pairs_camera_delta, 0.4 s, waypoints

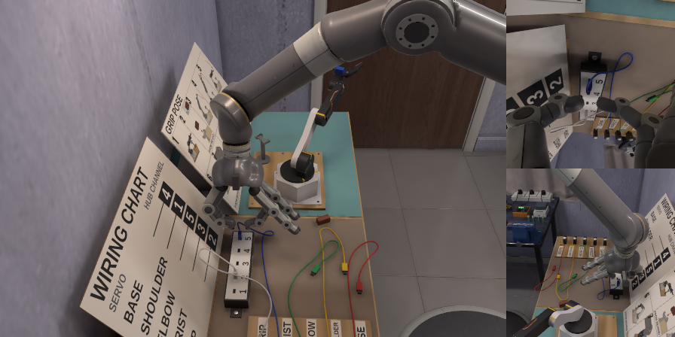R -29 132 1078, 3 93 37, 100 -1 -4, 18, tips 0 -22 157, 30 125 157, 0 19 160, -30 122 159. Camera 888, -5 -75 -66

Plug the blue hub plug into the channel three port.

position x=+0 y=+24 z=+21 rotation rx=-3.1 ry=+3.6 rz=+0.0 grip=-1 thumb thumb_x=+0 thumb_y=+0 thumb_z=+0 index index_x=+0 index_y=+0 index_z=+0 middle middle_x=+0 middle_y=+0 middle_z=+0 ring ring_x=+0 ring_y=+4 ring_z=-4
